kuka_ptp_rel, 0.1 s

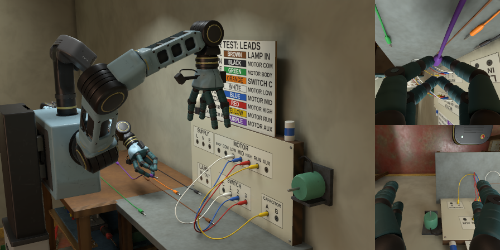R joints 18 136 4 93 -42 109 95, 320 -418 444, 0 0 -100, 0 100 0, 112, tips 19 -66 131, 19 66 131, -19 66 131, -19 -66 131. L joints 16 89 -33 117 127 -45 -157, 427 242 113, 26 -71 -66, 94 33 1, 8, tips 19 13 130, 19 -12 130, -19 -6 130, -19 6 130. Torso joints 683. Base. Camera -302 -1512 691, 45 87 -20, 89 -46 -3

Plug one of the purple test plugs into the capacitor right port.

L: PTP_REL {A1 0.01, A2 0.93, A3 -0.09, A4 0.81, A5 0.58, A6 0.70, A7 0.34}
L: GRIP(0.0)
L: SET_index({index_x 0.0, index_y 1.5, index_z -0.9})
L: SET_middle({middle_x 0.0, middle_y 1.5, middle_z -0.9})
L: SET_ring({ring_x 0.0, ring_y -1.2, ring_z -0.9})
